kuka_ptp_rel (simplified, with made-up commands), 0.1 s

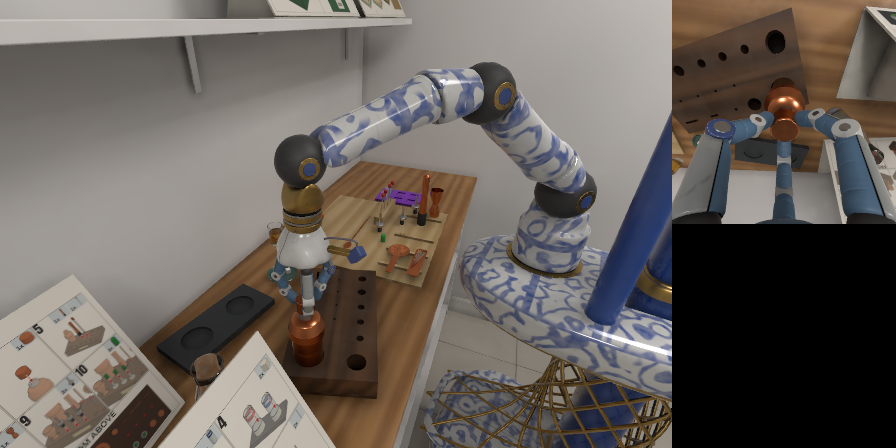R joints -53 44 7 64 -5 71 -15, 380 489 193, 1 2 -100, 27 96 2, 29, tips 0 -22 146, 20 11 146, -20 11 146. Torso joints 532. Base. Camera 58 852 616, 50 -71 -49, -82 -57 -1

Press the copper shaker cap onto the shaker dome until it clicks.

GRIP(13.3)
